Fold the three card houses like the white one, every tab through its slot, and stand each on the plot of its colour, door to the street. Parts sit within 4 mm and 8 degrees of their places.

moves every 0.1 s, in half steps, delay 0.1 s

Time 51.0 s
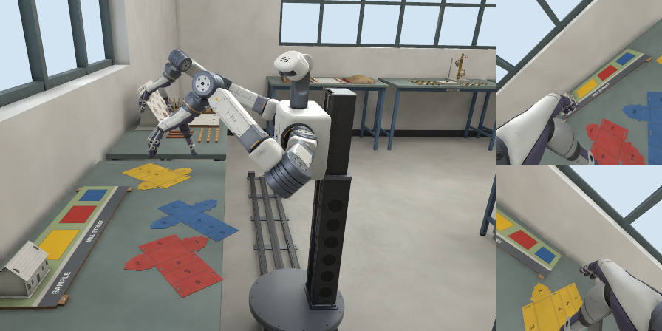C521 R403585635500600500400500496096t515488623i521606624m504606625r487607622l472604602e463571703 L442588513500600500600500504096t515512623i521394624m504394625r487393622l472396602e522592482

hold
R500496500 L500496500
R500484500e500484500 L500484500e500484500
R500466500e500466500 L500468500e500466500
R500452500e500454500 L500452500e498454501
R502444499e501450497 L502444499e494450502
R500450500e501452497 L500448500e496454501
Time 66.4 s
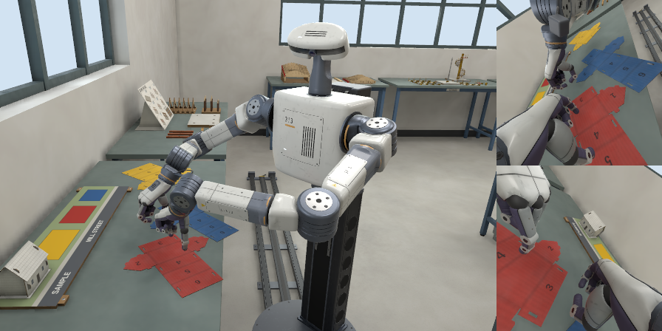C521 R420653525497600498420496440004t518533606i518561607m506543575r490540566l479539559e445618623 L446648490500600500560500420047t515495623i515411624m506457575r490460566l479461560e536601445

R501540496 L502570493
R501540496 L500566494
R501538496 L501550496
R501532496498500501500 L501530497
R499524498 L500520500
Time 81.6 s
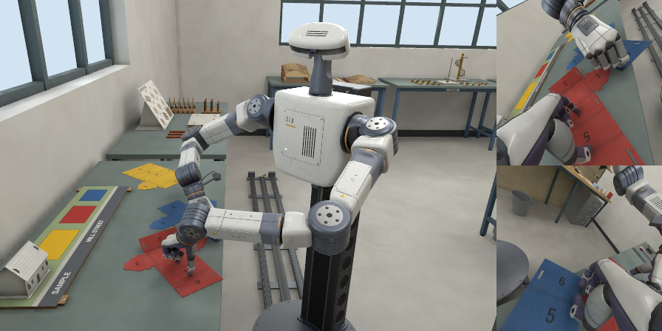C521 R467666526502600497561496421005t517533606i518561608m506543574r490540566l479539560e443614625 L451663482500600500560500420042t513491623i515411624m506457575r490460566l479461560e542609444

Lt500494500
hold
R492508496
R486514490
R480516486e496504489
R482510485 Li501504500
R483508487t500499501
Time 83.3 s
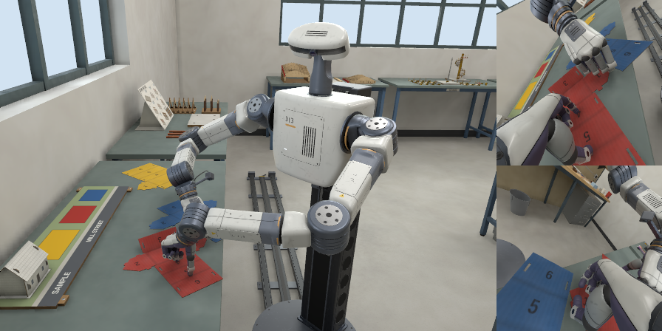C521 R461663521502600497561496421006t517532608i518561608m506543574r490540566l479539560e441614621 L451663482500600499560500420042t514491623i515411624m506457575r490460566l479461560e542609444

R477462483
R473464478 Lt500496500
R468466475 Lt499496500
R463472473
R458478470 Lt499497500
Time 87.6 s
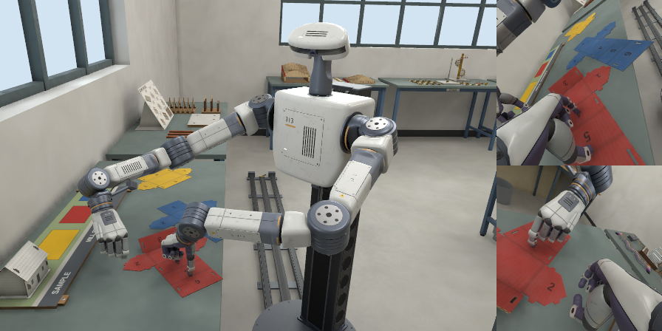C521 R408654481502600497561496421005t518533607i518561608m506543574r490540566l479539560e435606564 L451663482500600499561500420042t514491624i515411624m506457575r490460566l479461560e542609444

R576502560e497532605 Lt498503500i500499500
R578502557e503524597
R578502557e504516590
R578504557 Lt498503500
R578504557
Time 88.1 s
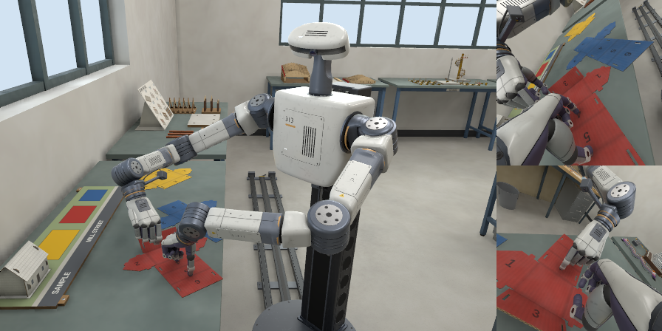C521 R428653497502600497561496421005t518533607i518561608m506543574r490540566l479539560e434613590 L451663482500600499561500420043t513492624i515412624m506457575r490460566l479461560e542609444

R576502558
R575502556 Lt498504500i501498500
R576504558
R576504558
R576504558
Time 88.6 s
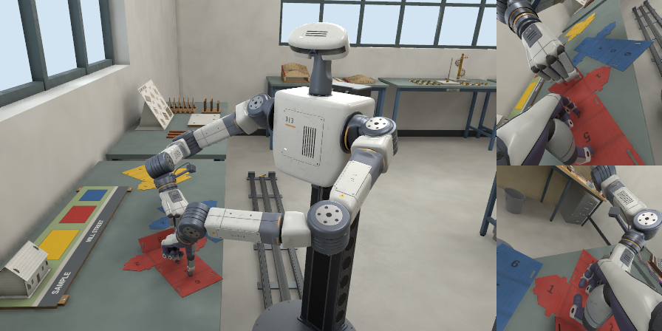C521 R449653512502600497561496421005t518533607i518561608m506543574r490540566l479539560e437613610 L451663482500600499561500420043t513492624i515412624m506457575r490460566l479461560e542609444

R575508556 Lt498505500
R569516552 Li501497501
R549540538
R526560518
R508562506
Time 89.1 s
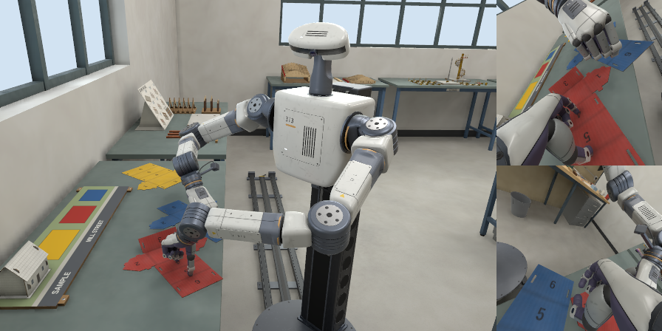C521 R466659525502600497561496421005t518533607i518561608m506543574r490540566l479539560e441610624 L451663482499600500561500421043t513492624i515412625m506457575r490460566l479461560e542609444

R499548498 Lt498506499
R497528497500498500500 Li500496499
hold
Lt498507500
hold
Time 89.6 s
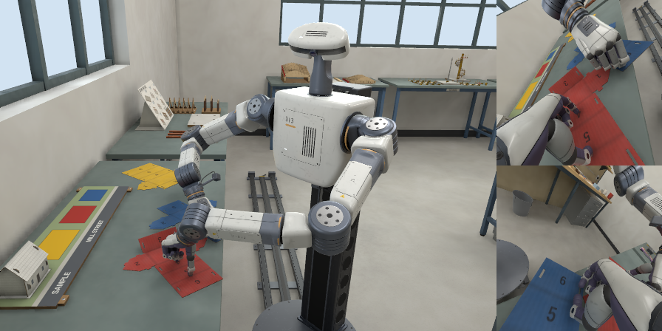C521 R466667526502600497562496421005t518533607i518561608m506543574r490540566l479539560e443614625 L451663482499600500561500420043t513492623i515411624m506457575r490460566l479461560e542609444

Lt499508500
Li501496500
Lt499509500
R497500497
Lt499509500
Li500496500
R499500498
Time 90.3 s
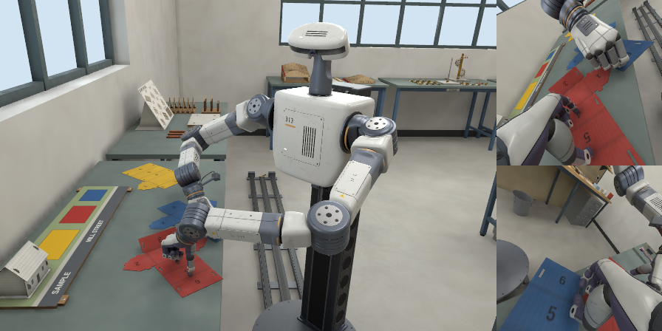C521 R466667526502600497562496421005t518533607i518561608m506543574r490540566l479539560e443613625 L451663483499600500561500420045t513494623i515411624m506457575r490460566l479461560e542609444

hold
hold
R488510491 Lt499508499
R483516487
R481514483
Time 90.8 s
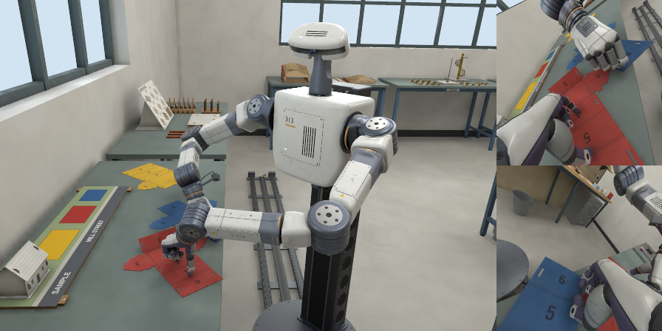C521 R465667525502600497561496421004t518533606i518561608m506543574r490540566l479539560e443614625 L451663483499600500560500420045t513494623i515411624m506457575r490460566l479461560e542609444

R483510487 Lt499507500
R483508487 Lt500506500
R481508488i500501501
R483508489 Li501496501
R487506492t498498502 Lt501505500
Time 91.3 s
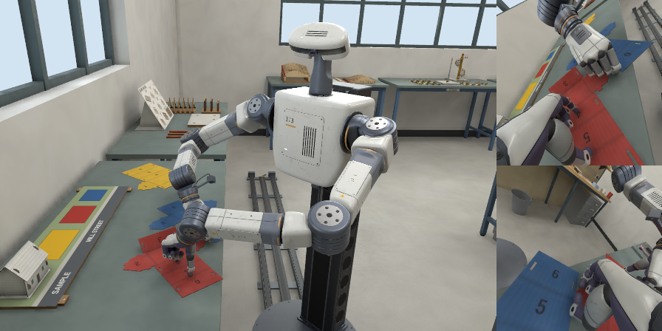C521 R462668522502600497562496421003t519534605i518561608m506543574r490540566l479539560e442615622 L451663482499600500560500420045t512494623i515410624m506457575r490460566l479461560e542609444

R488500491
R487494492t498497503
R487484494t498497502 Li501497500
R492476494t500499500e490484497 Lt500505500
R491468493t501501499 Li500497499
